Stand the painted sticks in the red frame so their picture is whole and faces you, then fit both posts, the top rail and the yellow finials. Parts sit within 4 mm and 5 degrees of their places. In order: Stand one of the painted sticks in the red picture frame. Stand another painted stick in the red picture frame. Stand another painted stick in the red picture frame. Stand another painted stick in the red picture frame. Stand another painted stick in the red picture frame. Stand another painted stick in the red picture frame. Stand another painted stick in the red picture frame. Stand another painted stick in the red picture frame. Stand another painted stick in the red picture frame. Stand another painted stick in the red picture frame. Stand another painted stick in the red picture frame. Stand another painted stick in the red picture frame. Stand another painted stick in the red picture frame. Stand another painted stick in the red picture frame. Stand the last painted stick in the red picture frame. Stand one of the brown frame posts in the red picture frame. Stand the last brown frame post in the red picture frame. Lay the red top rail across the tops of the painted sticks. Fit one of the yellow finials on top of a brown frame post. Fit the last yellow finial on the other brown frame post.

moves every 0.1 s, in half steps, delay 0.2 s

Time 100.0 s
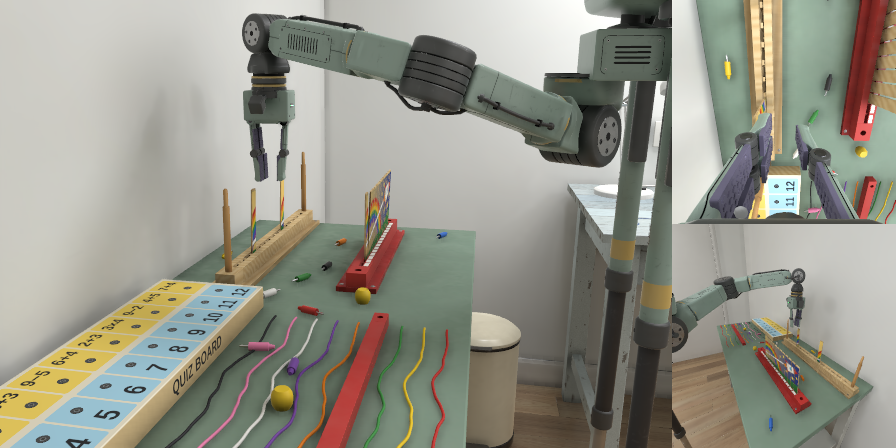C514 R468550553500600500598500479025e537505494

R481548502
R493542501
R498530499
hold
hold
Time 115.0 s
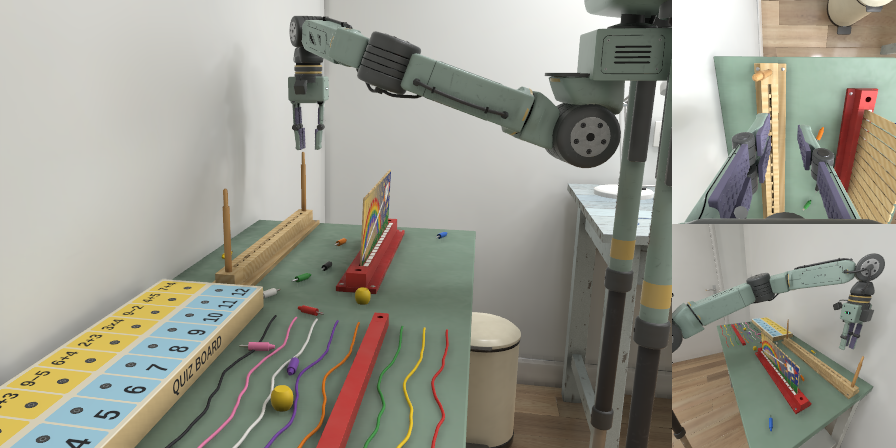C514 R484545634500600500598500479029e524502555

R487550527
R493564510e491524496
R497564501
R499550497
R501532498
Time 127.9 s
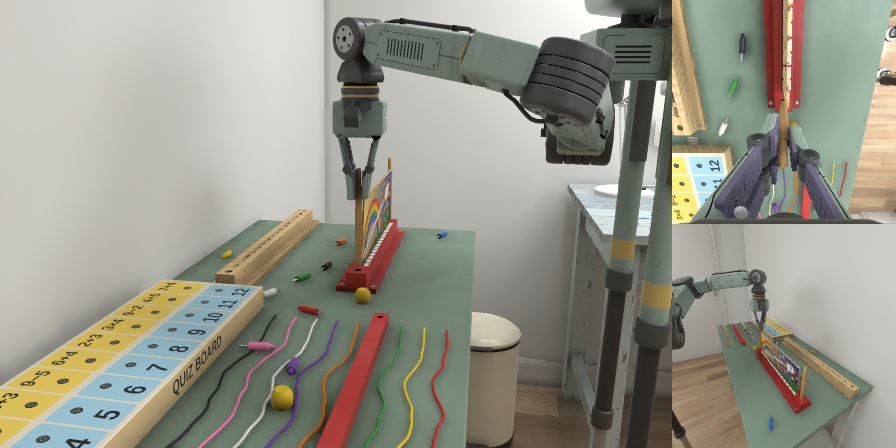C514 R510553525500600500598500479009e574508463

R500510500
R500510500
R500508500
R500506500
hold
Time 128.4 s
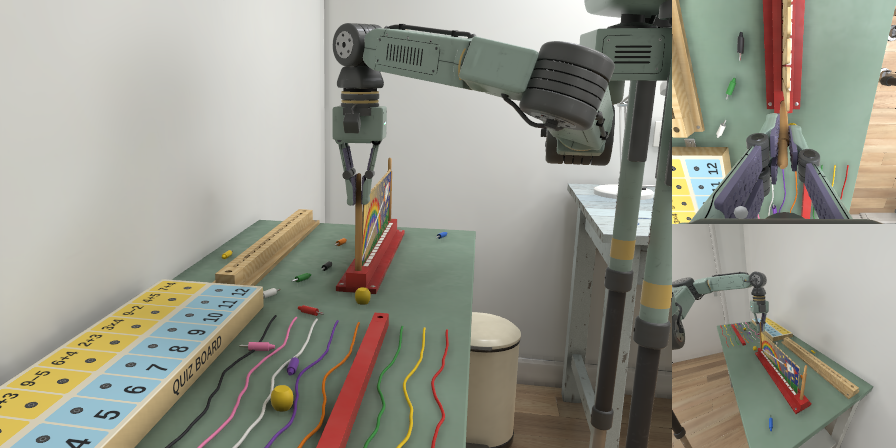C514 R510556525500600500598500479009e573509462

hold
hold
R500510500
R500520500
R500526500
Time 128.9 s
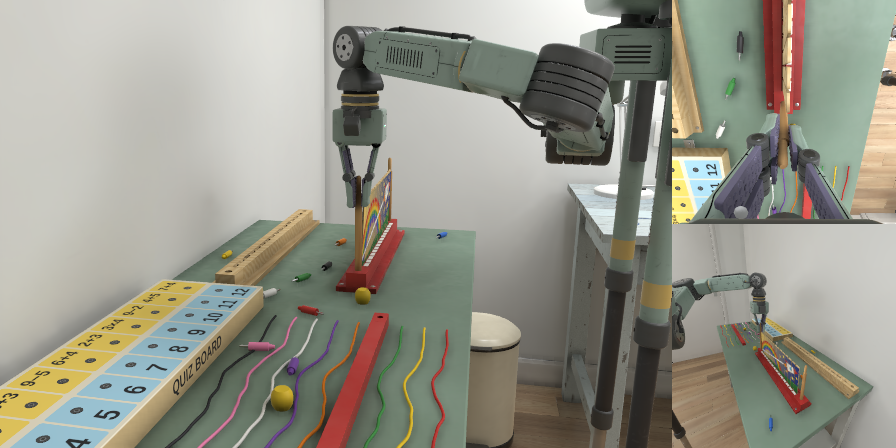C514 R510557525500600500598500479009e573509462

R500522500502500501519e503508497
R500514500
hold
hold
hold
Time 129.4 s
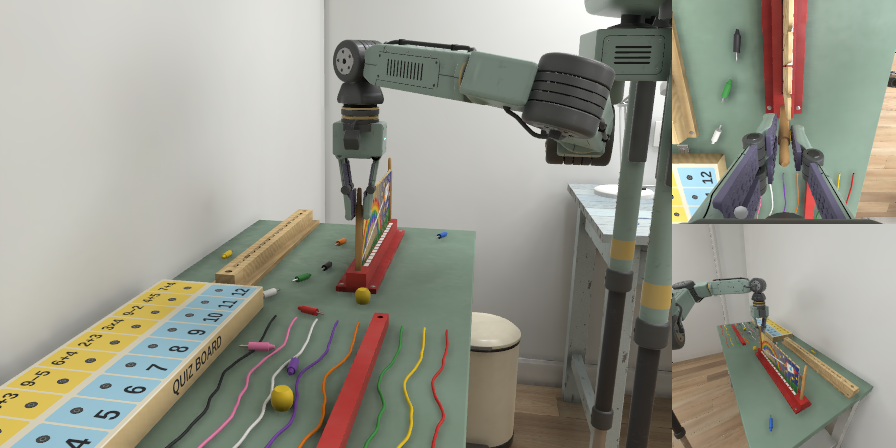C514 R510562525500600501598500479019e574512461

hold
R500496500
R500482500
R500464500
R500442500
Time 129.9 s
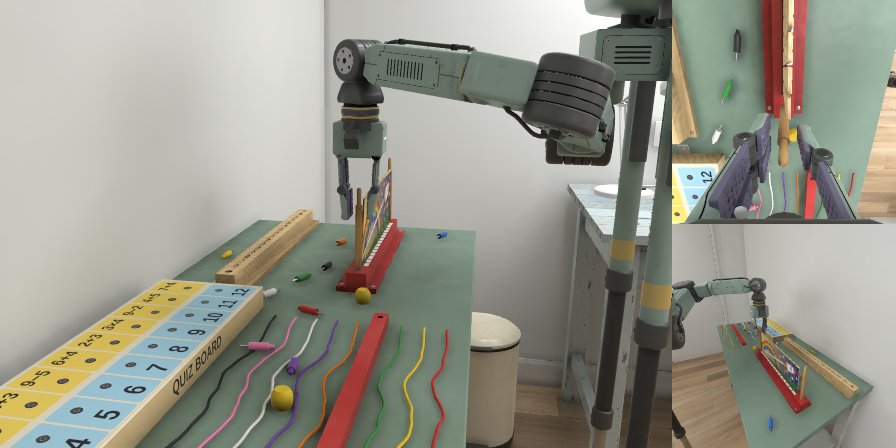C514 R510561525500600501598500479028e574512461

R500428496500500500518e502464510
R498442479e512472503
R498468457e522490495
R496492428e534510485
R495504405e552500482
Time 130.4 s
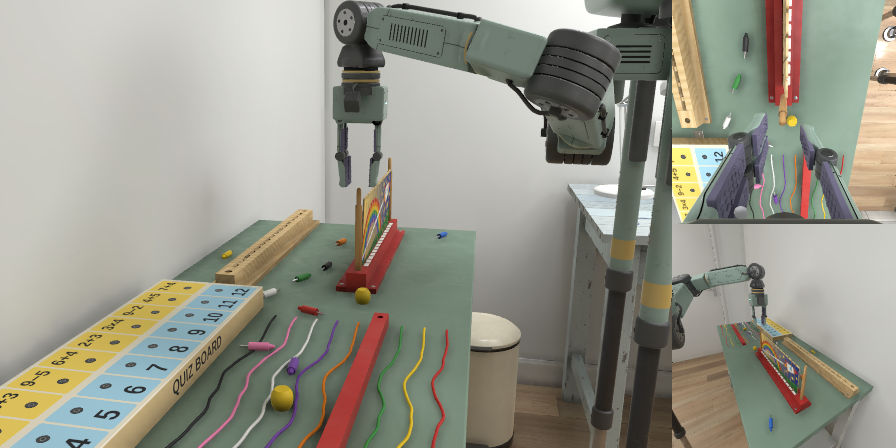C514 R510547522500600501598501479038e575505463

R496514395e560490484
R497518393e553502485
R496520395e540518485
R495522392e533524486
R496520395497500501500e527522488
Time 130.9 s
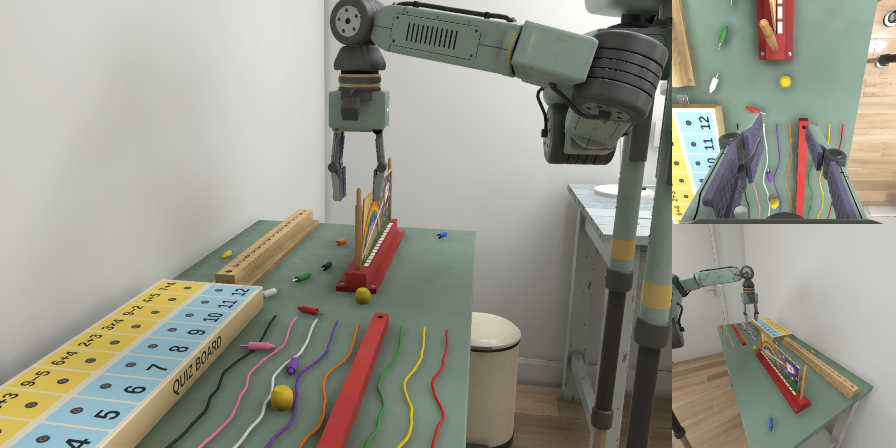C514 R509549496500600501598500479046e588506458

R495522396e522522490
R495522396e514518493
R496522395e511516494
R496520395e506514496
R494522394e499514497
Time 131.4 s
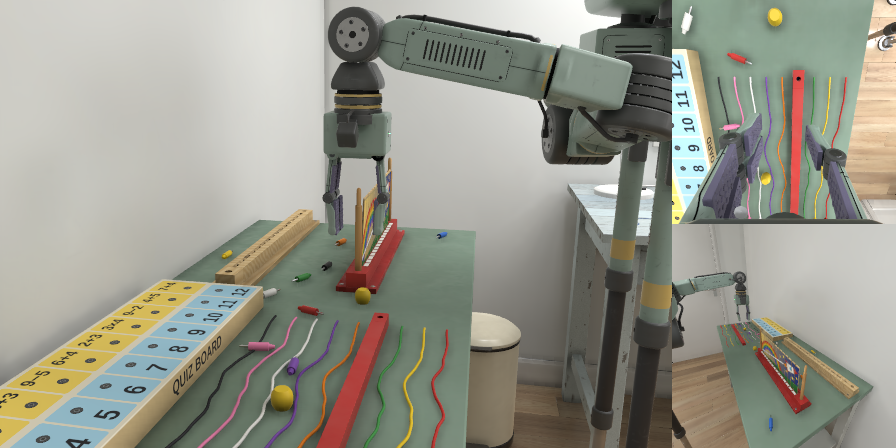C514 R507555467500600501598500478046e595512455

R493526396e490518498
R493532400e487516499
R495550416
R495566438
R495562467
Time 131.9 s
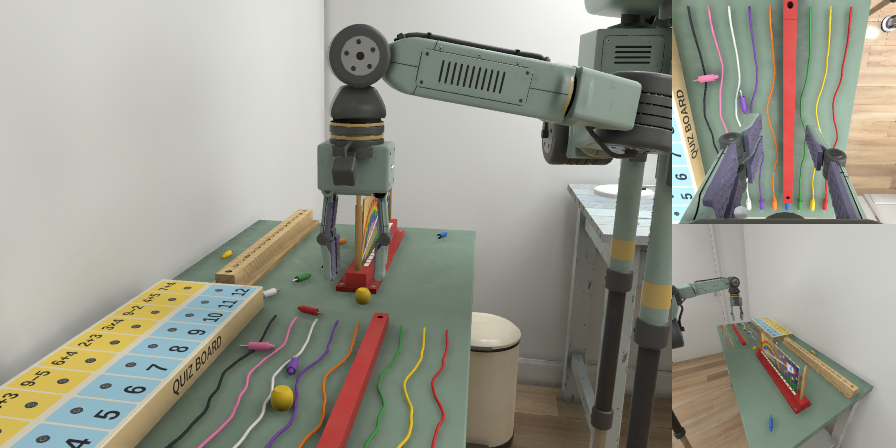C514 R506562439500600501598500479046e594517454

R496544489
R498524499
hold
hold
hold
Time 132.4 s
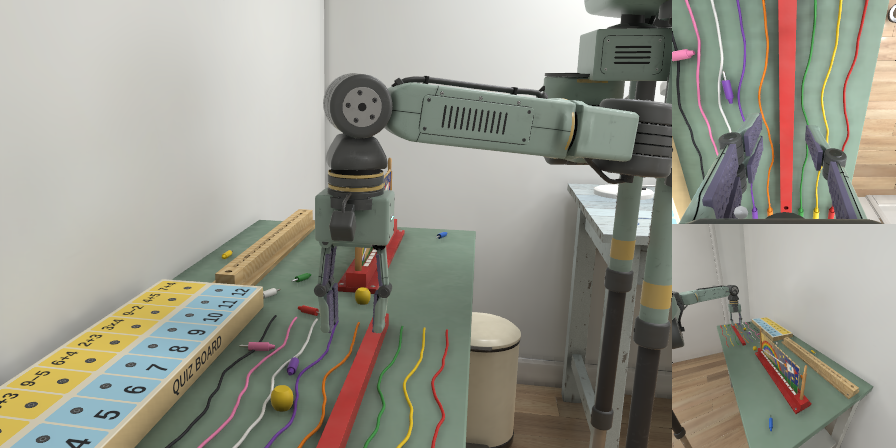C514 R506574433500600500598500478046e593524454

hold
R500512500500500500488
R503528499e501506498
R503550497
R503560497
R503560499
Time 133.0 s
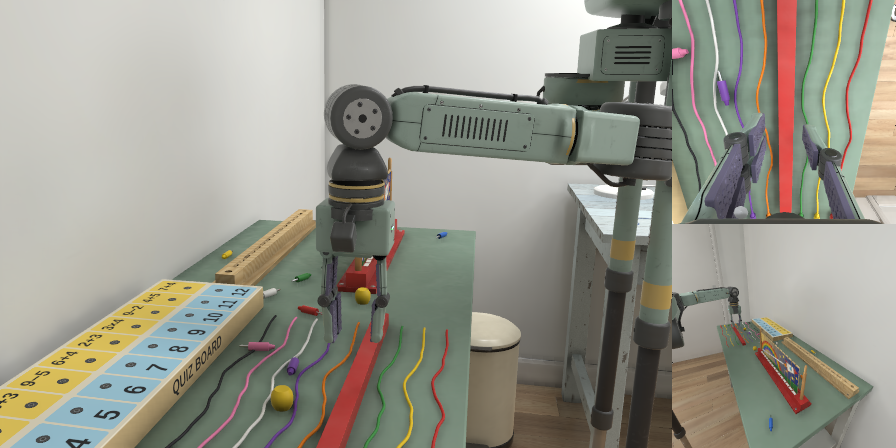C514 R506578433500600500598500478036e594525453

R501552498
R501540498
R500530500e498506499
R500518500
hold
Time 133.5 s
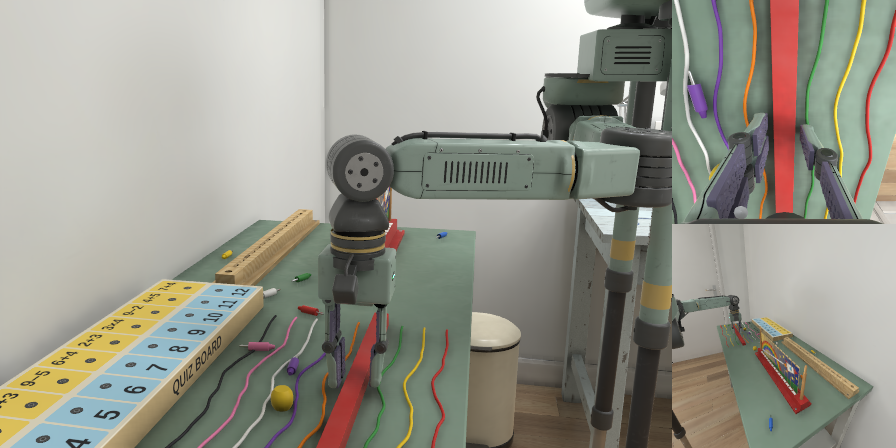C514 R506592432500600500598500478034e595533453

hold
R500498500500500500466
hold
hold
hold
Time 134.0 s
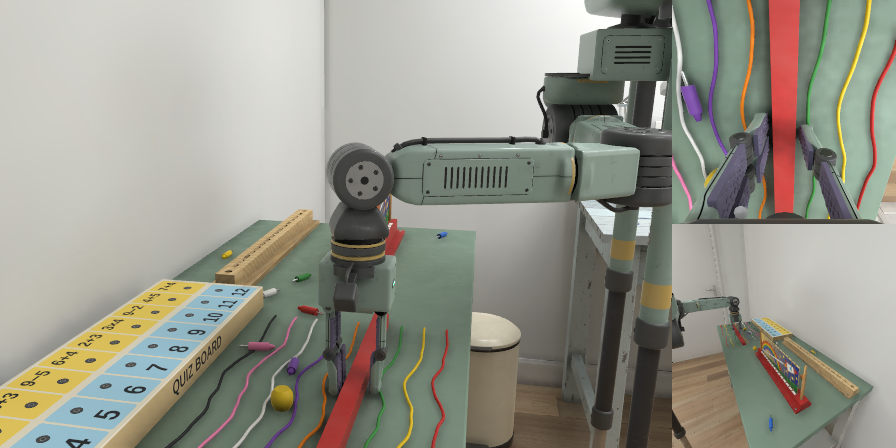C514 R506594432500600500598500478030e595533453

hold
hold
R500498500
R500484500
R500462500
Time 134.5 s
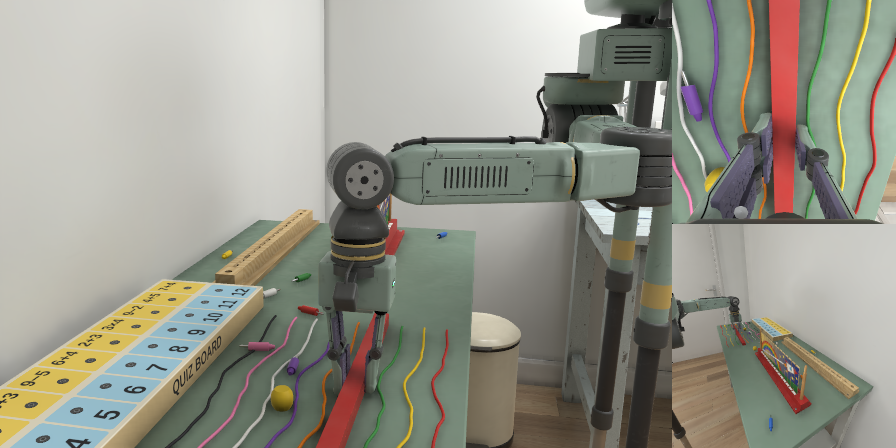C514 R506594432500600500598500478022e595533453

R501432503
R500410509
R503402528e501448503
R504410548e507450503
R507424571e510462502
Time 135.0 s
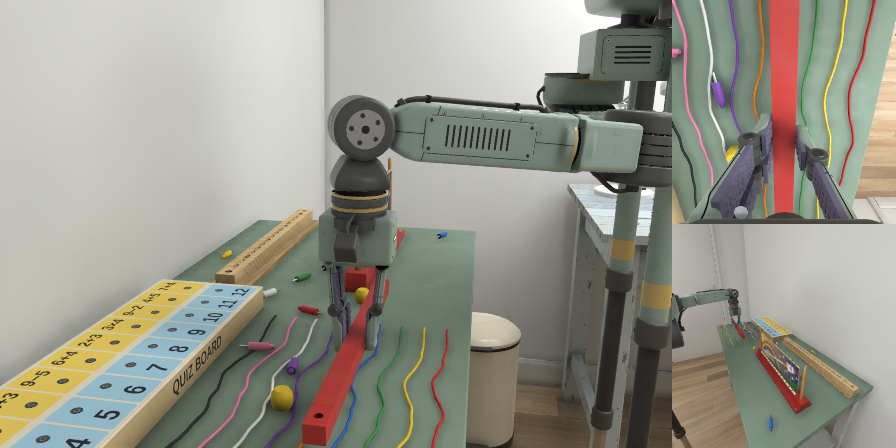C514 R506578434499600500598501479021e595527453

R509440590e510468502
R509450595e507472503
R509452596e505474504
R510452597e497472505
R510454597e495472506
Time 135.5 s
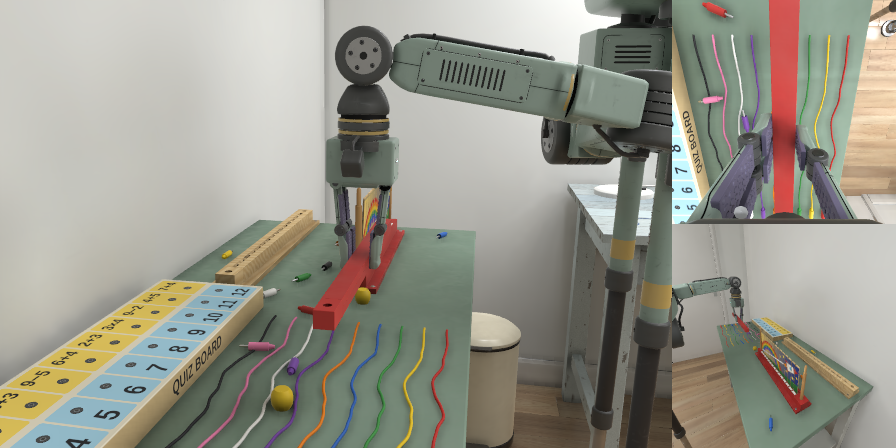C514 R509560455499600499598500479021e598516454

R509454599e490470508
R508456598e484468510
R509458601e480470511
R510462603e474472512
R509472605e472474513
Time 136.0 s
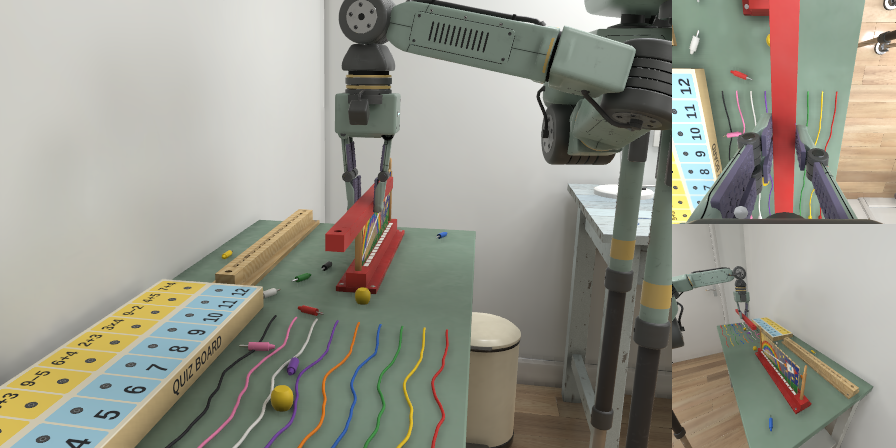C514 R511547481500600499598500479021e597508456

R509482605e466474515
R510492608e464476516
R510496608e458476520
R510500608e454476523
R510500608e447474529
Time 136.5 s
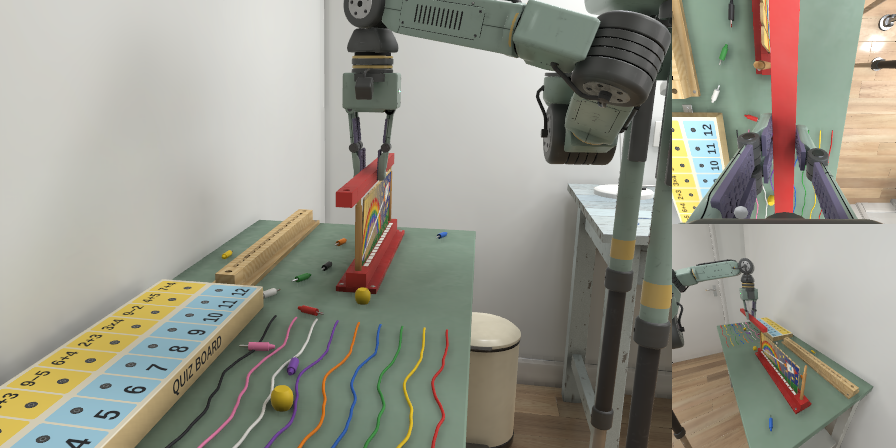C514 R514542510500600499598500479021e589501460

R509500610e444474531
R509500610e432492533
R510500608e422506535
R509500605e424500542
R510500608e414508548
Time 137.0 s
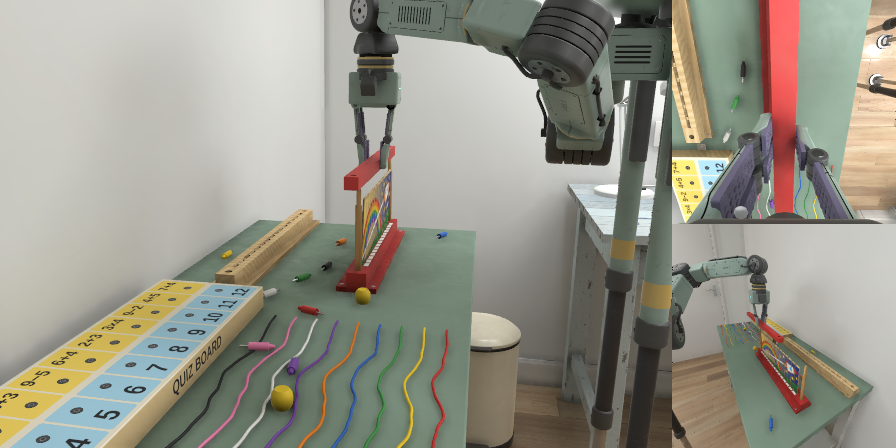C514 R517542539500600499598500479021e574495468

R512500609
R509502599
R507506585e433514555
R505516557e448530536
R501524527
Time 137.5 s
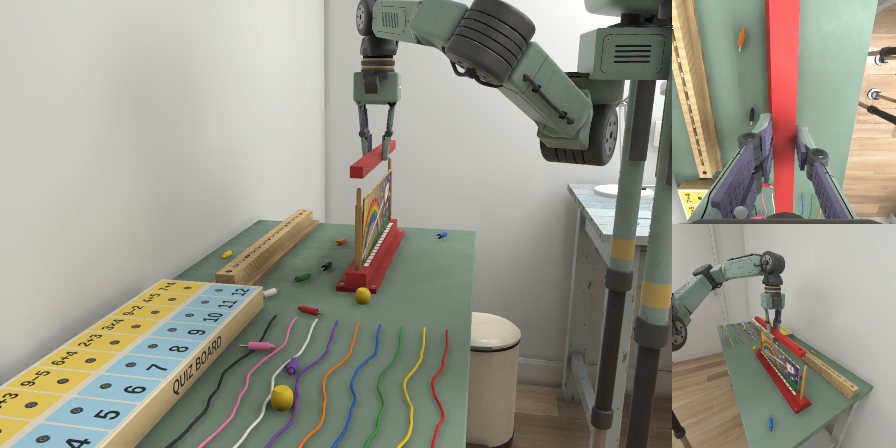C514 R520542567500600499598500479021e553494482

R501516507
hold
hold
hold
R500506500
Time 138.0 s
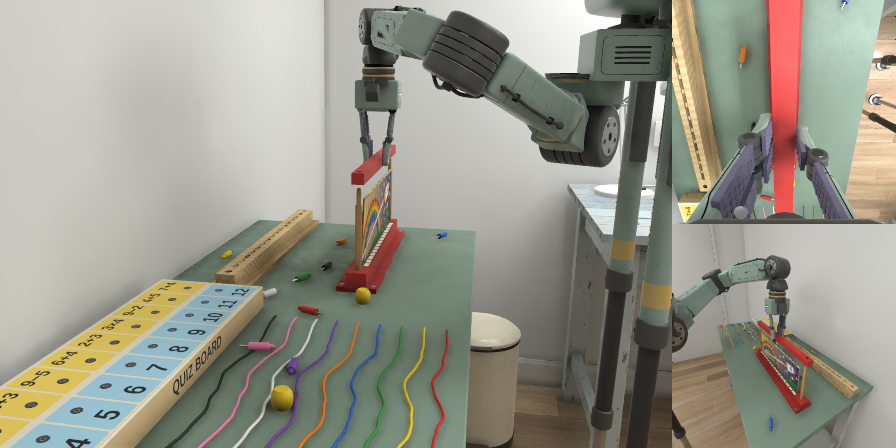C514 R521546573500600500598500479021e546498487

R500514500
R500518500
R500520500
R500526500
R500532500
R500528500e497510497
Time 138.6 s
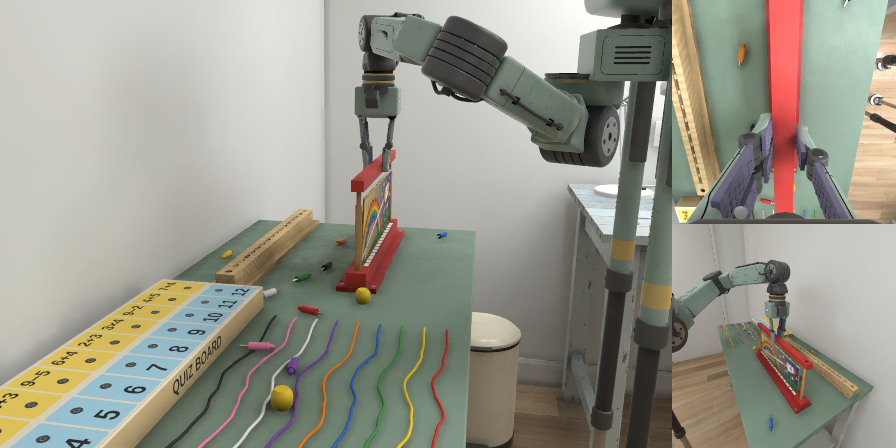C514 R521550573500600500598500479021e545500486

R500522500e499504497
hold
R500502500
hold
hold
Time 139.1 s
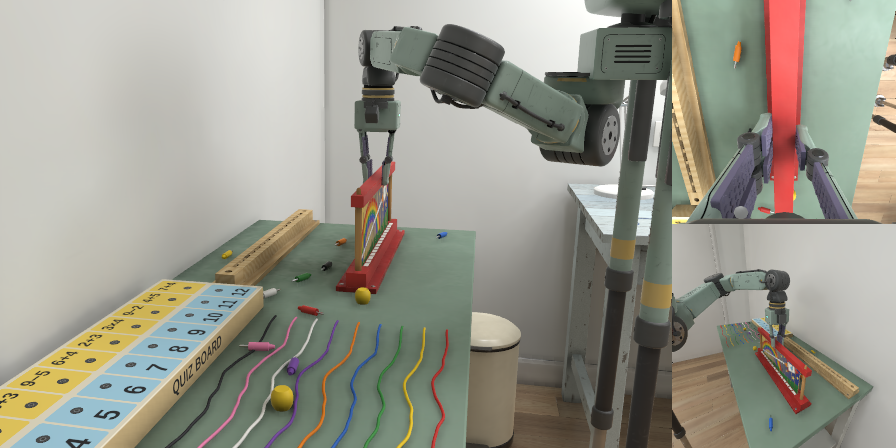C514 R521556573500600500598500479021e544502486

R500502500500500500518
hold
R500502500
hold
hold
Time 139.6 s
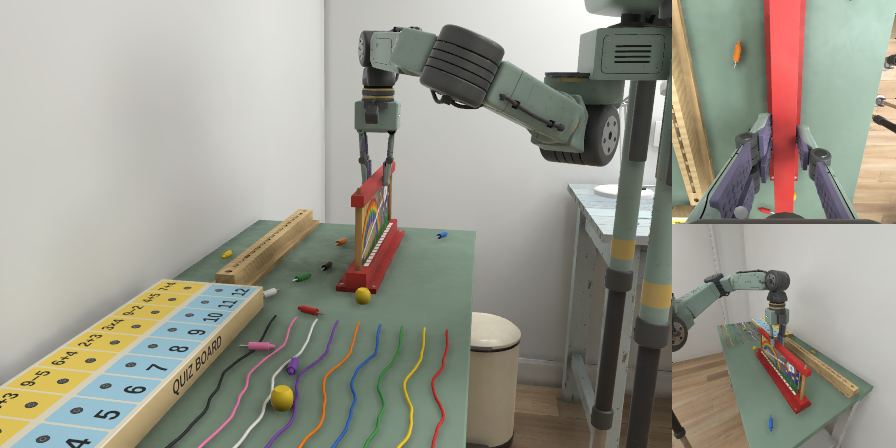C514 R521556573500600500598500479029e544503486

hold
R500490500
R500474500
R500460496500500500508
R499452488e512482497
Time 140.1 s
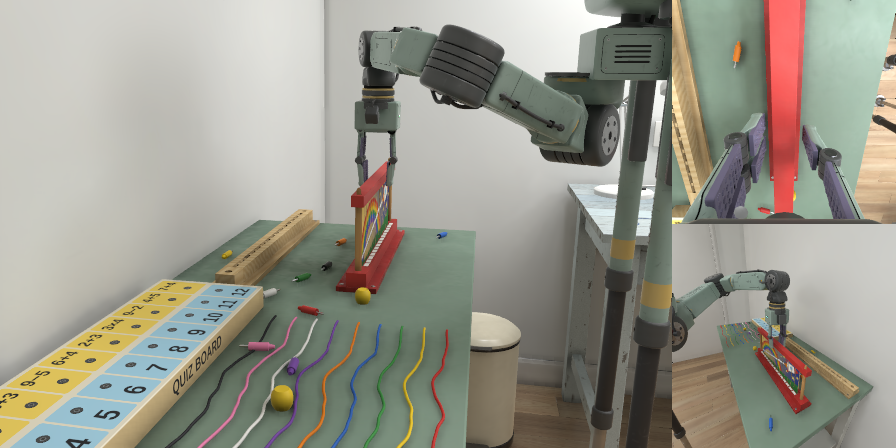C514 R521555573500600500598500479040e544502486

R494462466501500498500e525490479
R490480436503500499500e541510455
R486496410503500499500e553528438
R486500397503500499500e561534434
R484500391503500499500e566534438
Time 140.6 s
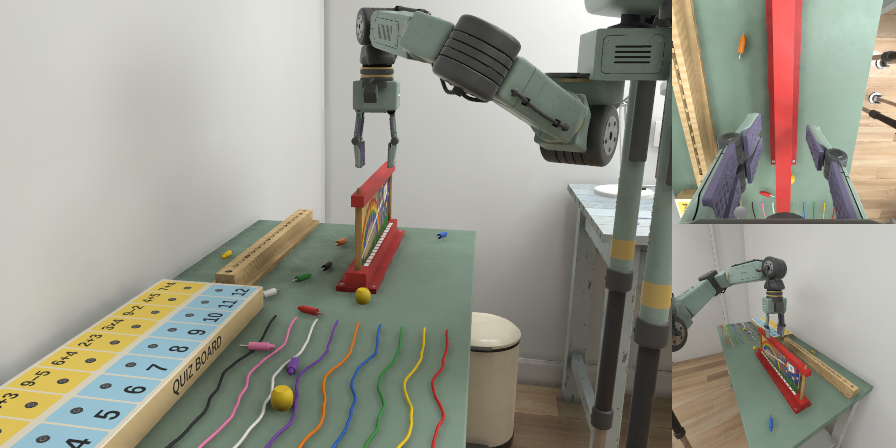C514 R519546565500600501598500479048e550501481

R483500393503500499500e576514445
R482502391503500499500e581500454
R484500391e570506462
R485504394503500499500e567504469
R486510392e569496474
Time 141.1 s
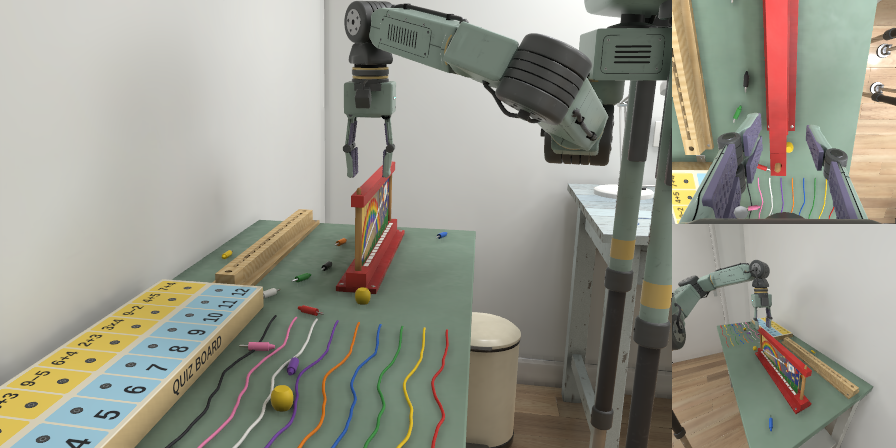C514 R515546536501600505598500478048e569507465

R487526404503500499500e554512479
R490552427504500500500e536538479
R491580452504500500500e522554481
R496598480504500500500e513556486
R499606497503500499500e507556490
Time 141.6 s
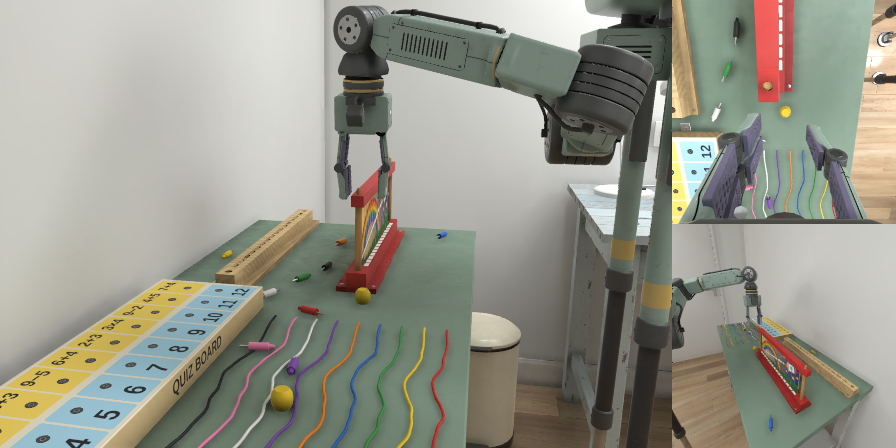C514 R511552511502600509598500478048e585511458

R500608500503500499500e506556492
R499590502
R499564502
R501536503
R502514501
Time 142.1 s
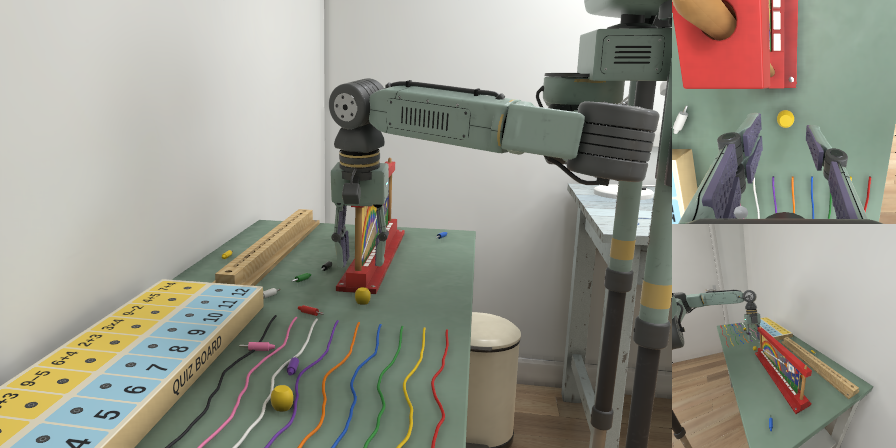C514 R511579508503599512598499478048e587526455

hold
hold
hold
R502510501500500500490
R503522499
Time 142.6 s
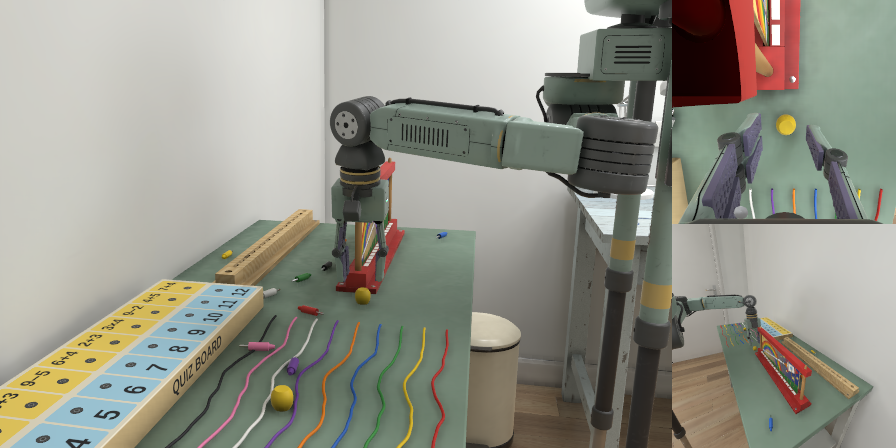C514 R511584508503599512598500478048e587529455

R503532499
R502534501
R502532501
R500526500e503506499
R500514500
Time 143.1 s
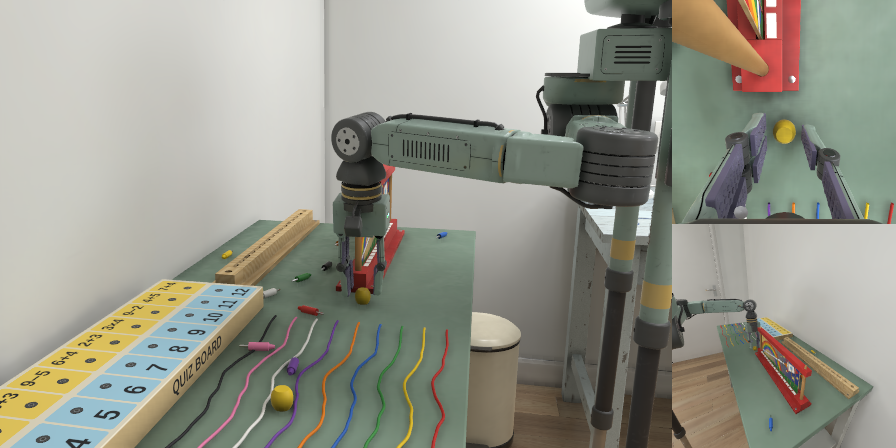C514 R511591508503599512598500478038e587533454

hold
hold
R500500500500500500462
hold
hold
hold
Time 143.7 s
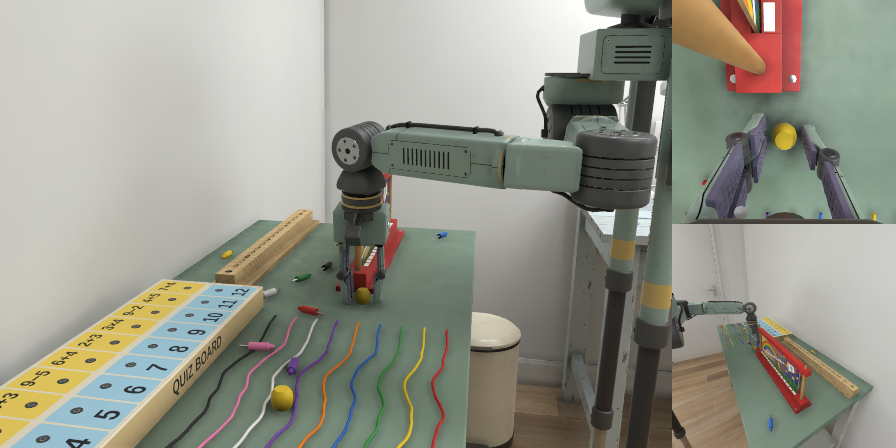C514 R512593508503599512598500478037e588534454

hold
hold
hold
hold
R500498500
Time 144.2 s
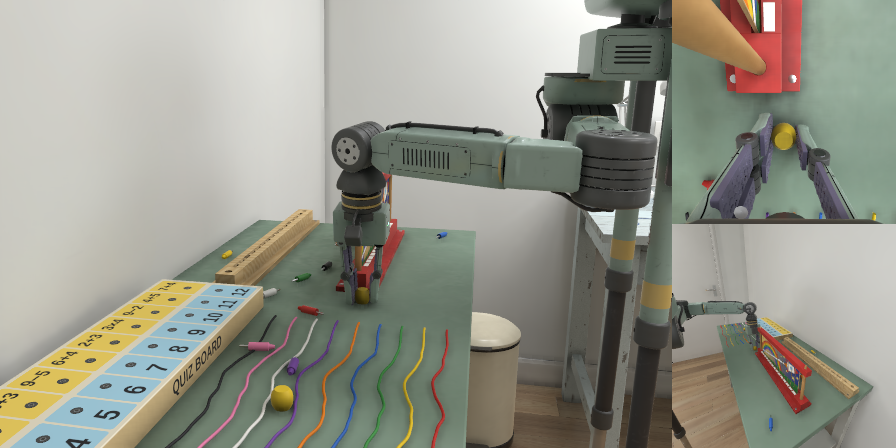C514 R512593508503599512598500478024e588534454

R500484500
R500466500
R500438500
R500412500e497452503
R499398502e497446503
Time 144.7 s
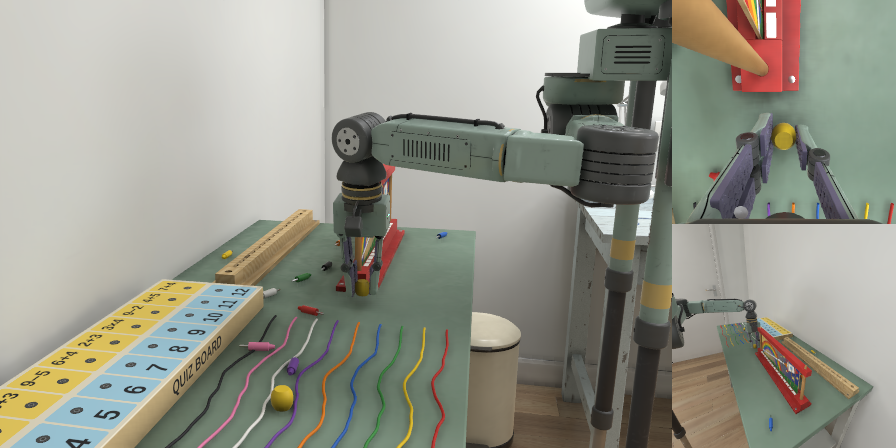C514 R512588508503599512598500478023e588532454

R499394502e496448505
R501398503e492450507
R500400504e493446510
R498394508e490444513
R499398513e486448516
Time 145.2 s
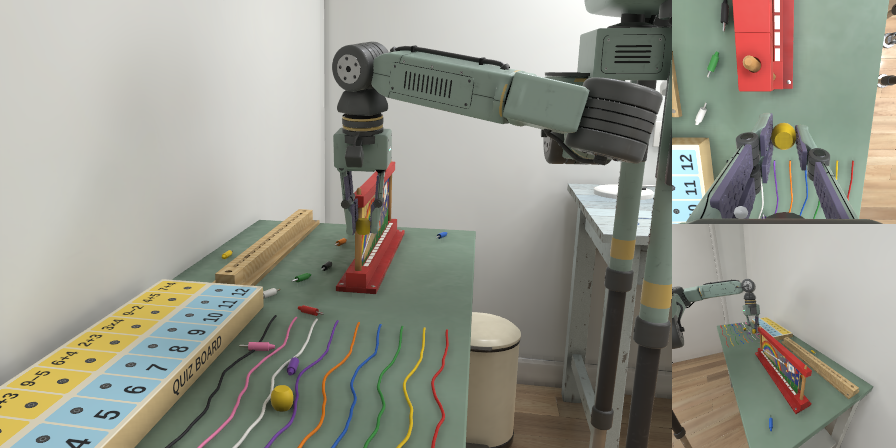C514 R511561508502599512598500478023e587519456

R497414525e481452518
R495434544e473458521
R495466559e467472520
R494496566e466484517
R494516550
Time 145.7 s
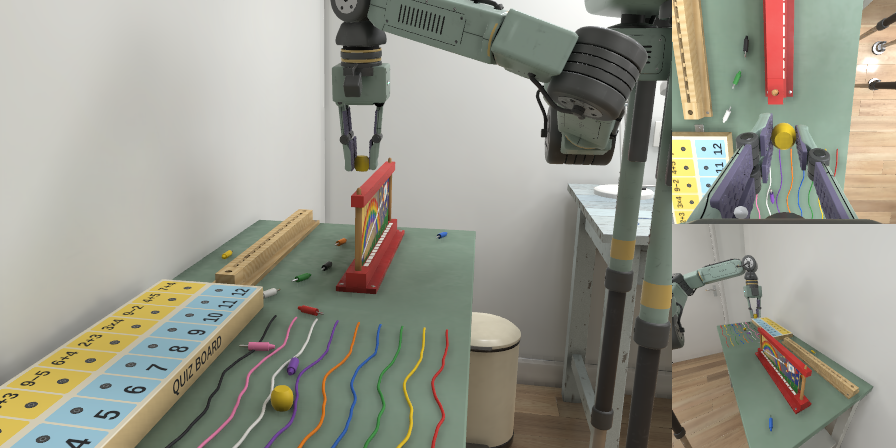C514 R511538516503599512598500478023e582505460

R496524527
R498518508
hold
hold
hold
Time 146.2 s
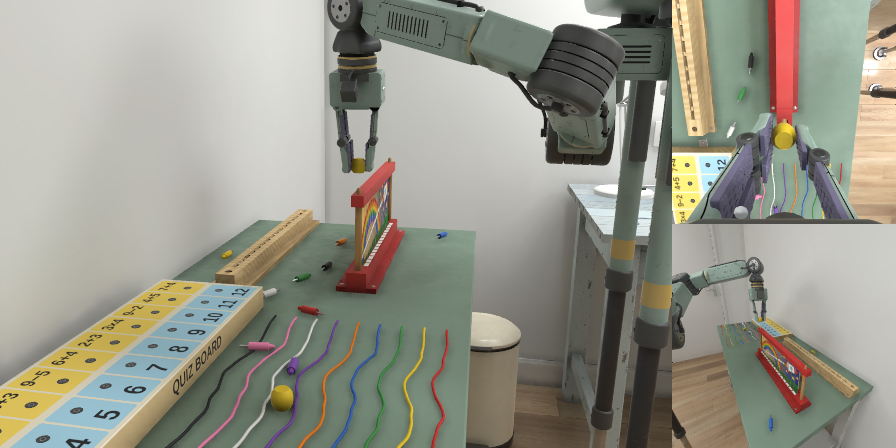C514 R510541525503599512598500478023e576504463

R500512500
R502524501
R502528501
R500526500
R500524500e503506497
R500520500
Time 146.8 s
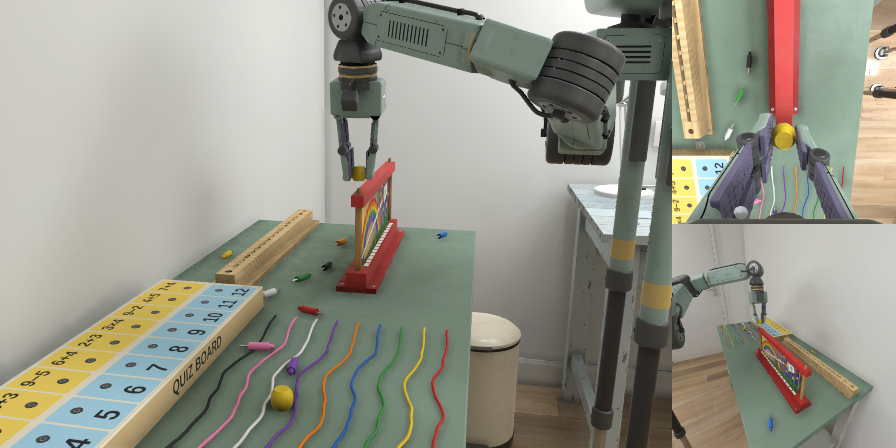C514 R510545525503599512598500478023e576507462

R500516500
R500516500
R500516500
R500516500
R498516499
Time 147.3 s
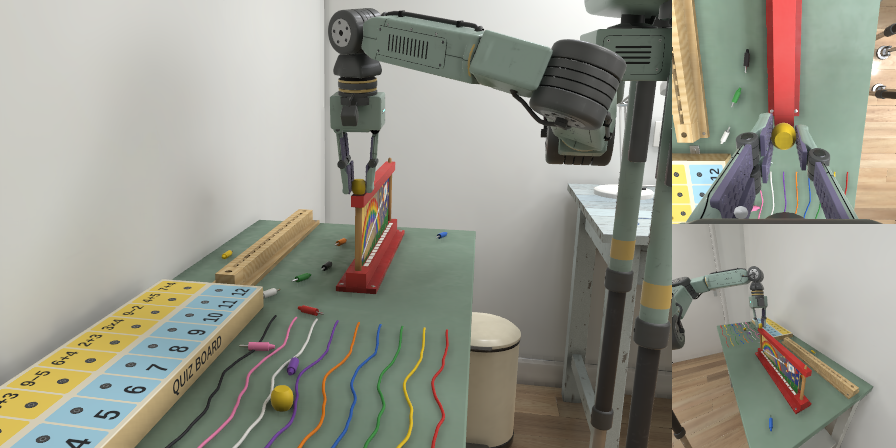C514 R510550525503599512598500478023e576509461

hold
R500506500
R500500500
R500494500
R500492500
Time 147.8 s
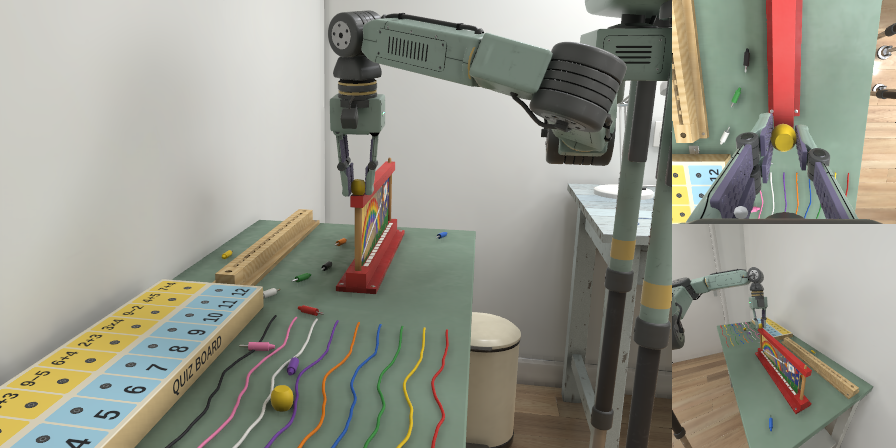C514 R510551525503599512598500478023e576509461

R500492500
hold
R500498500
hold
hold
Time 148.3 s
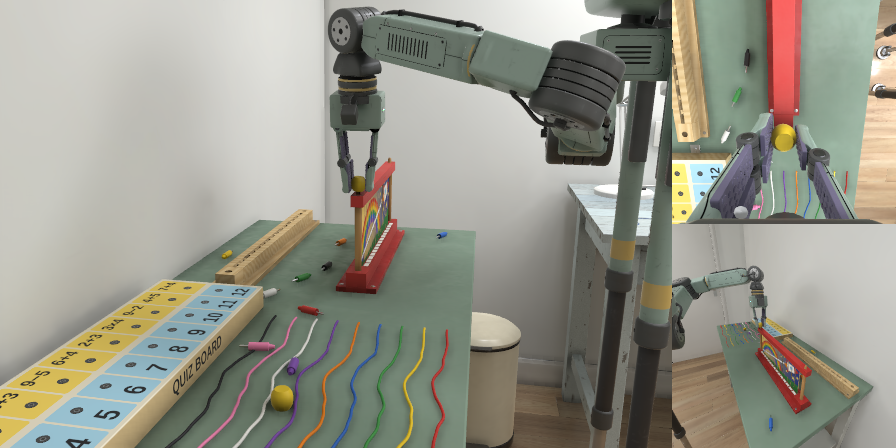C514 R510550525503599512598500478023e576509461

hold
R500504500
R500508500500500500510
hold
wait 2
R500498500499500502500
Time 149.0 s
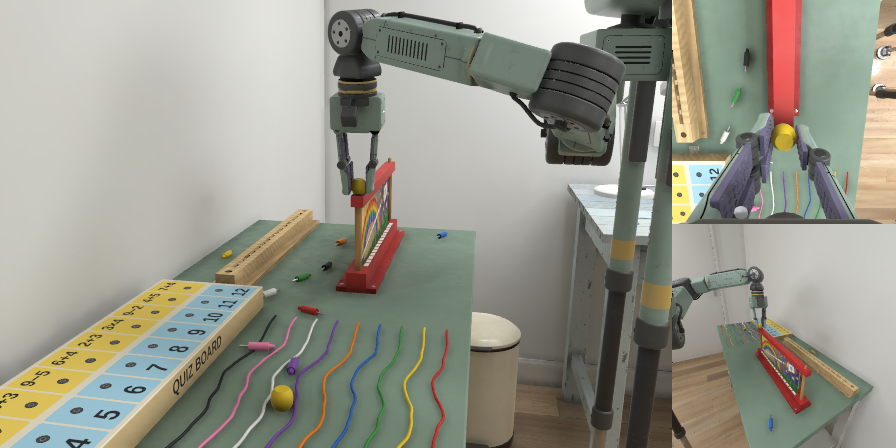C514 R510550525503599512598500478027e576509461

R499490502493500501500
R501480503488500503500e494466513
R501474503485500504500e494456517
R499476502485500504500
R499484502490500502500
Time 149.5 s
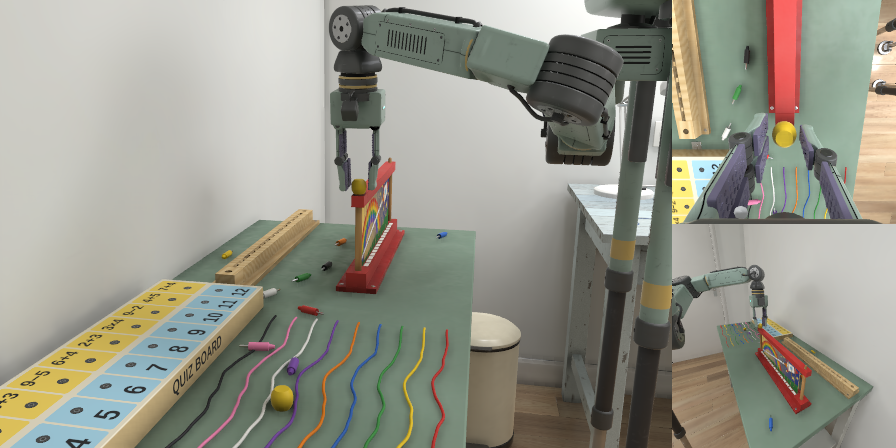C514 R510548525502600507598500478033e576506462

hold
hold
R500502500500500500467
hold
R500500500
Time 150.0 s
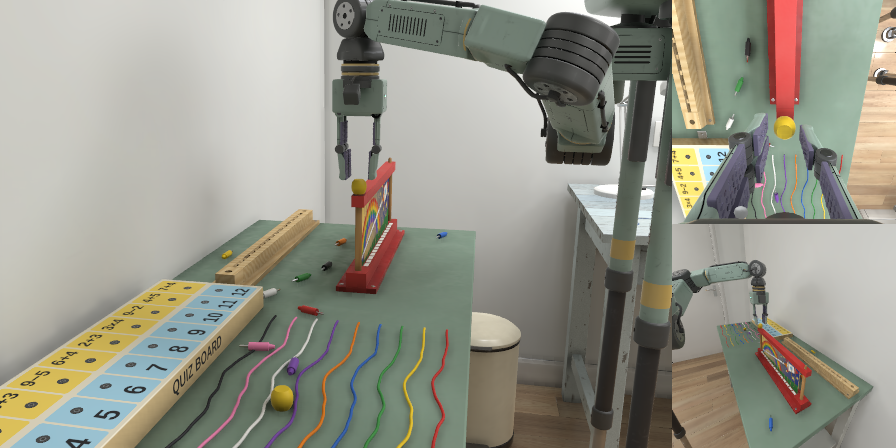C514 R510545526500600500598500478033e575501464

hold
hold
hold
hold
hold
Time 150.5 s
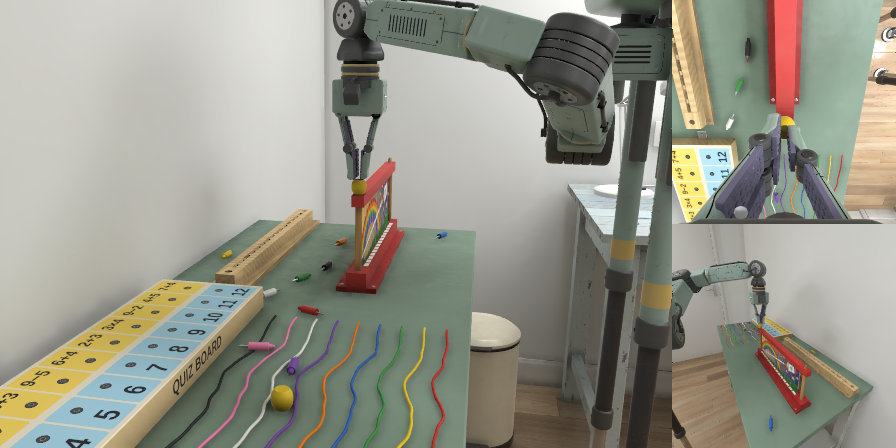C514 R510545526500600500598500478002e575501464

R500502500
R500506500
R500512500
R501518498
R501520498
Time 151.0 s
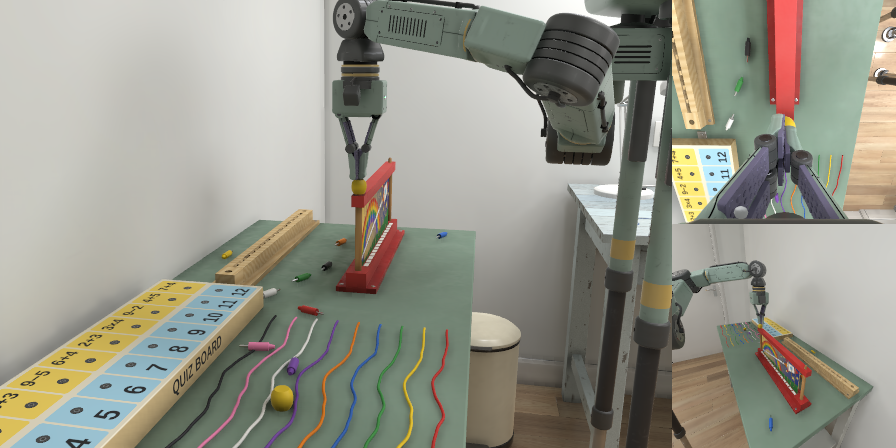C514 R510545526500600500598500478000e575501464

R500526500
R498530499
R498532499
R498530499
R500522500
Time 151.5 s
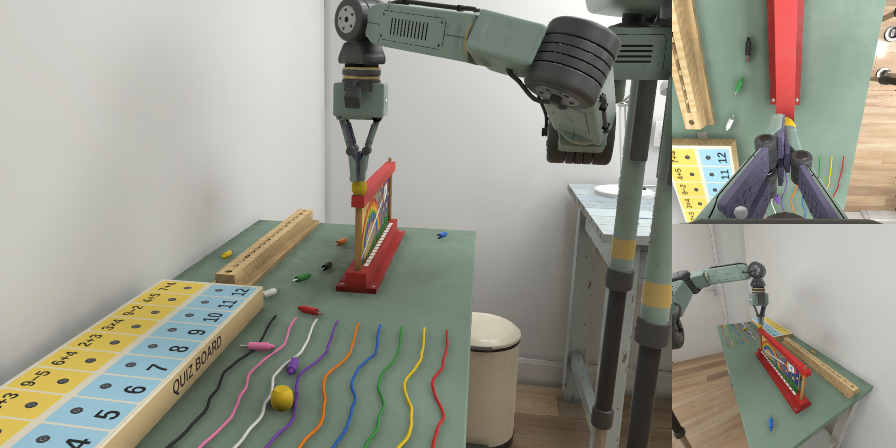C514 R510546526499600500598501478000e575502464

R500512500
R500502500e502494501
R498494499501500498527e504490502
R501494498e501494503
hold
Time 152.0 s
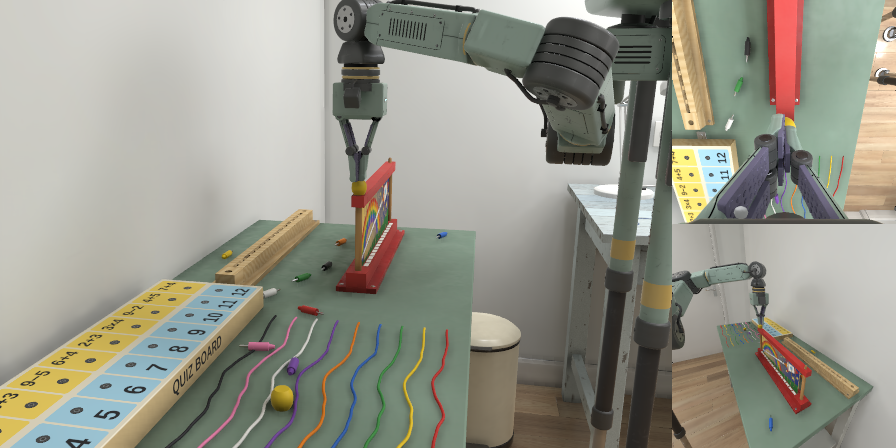C514 R510546526500600500598500478000e575502464

R500498500
hold
hold
hold
hold
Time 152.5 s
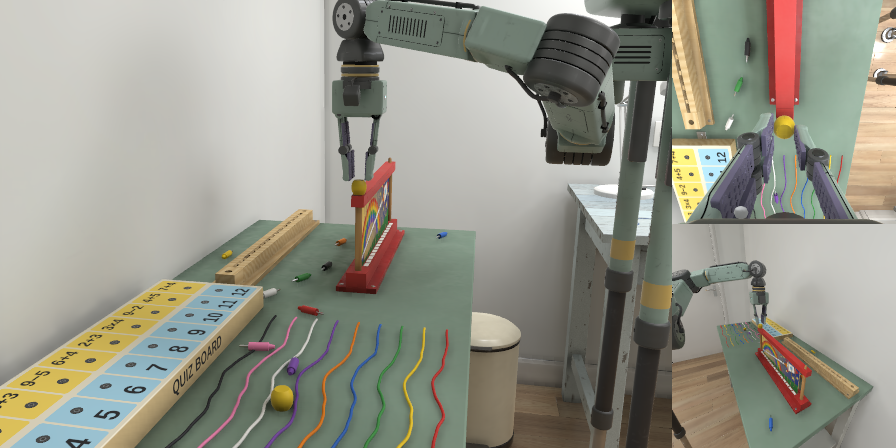C514 R510545525500600500598500478026e575501464

R500502500
R500512500
R500522500
R500528500
R500524500
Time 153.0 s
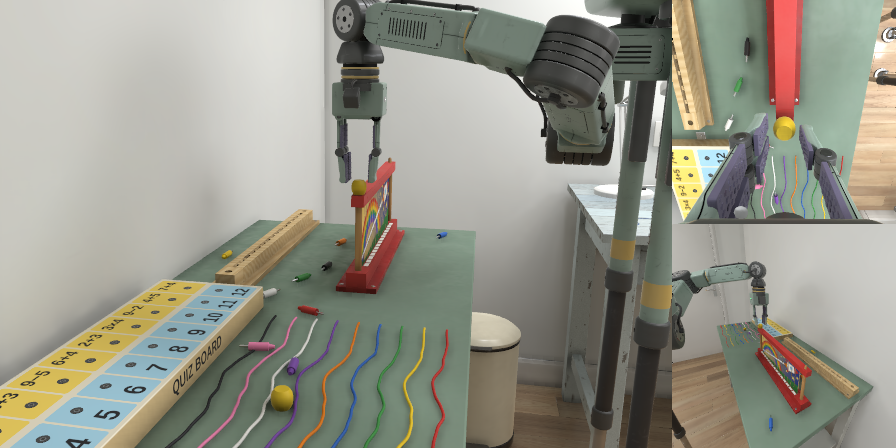C514 R510547525500600500598500478033e575501464

R500514500
hold
hold
R500500500500500500467
hold
hold
